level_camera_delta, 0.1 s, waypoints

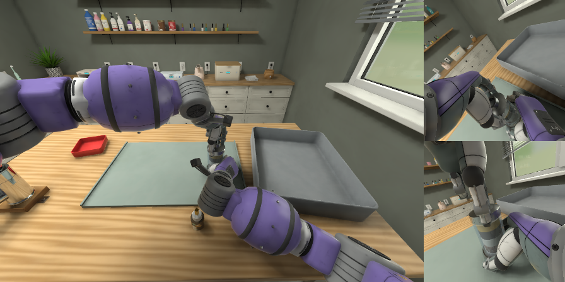R 11 405 410, -39 65 65, 80 -10 59, 57, tips 16 10 124, 25 77 126, 6 87 125, -10 43 56. L 14 313 408, -1 100 0, -42 -1 -91, 51, tips 16 -13 125, 24 -79 125, 6 -78 125, -10 -41 58. Base. Head 1 35. Camera 434, 0 58 81, 100 0 0

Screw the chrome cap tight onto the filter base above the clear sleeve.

R501504500499500499485t498528495i498488498m500485498r500499501 L500500500500544498486t501483498i499510499m500510498r500499498 B500500500 E496495
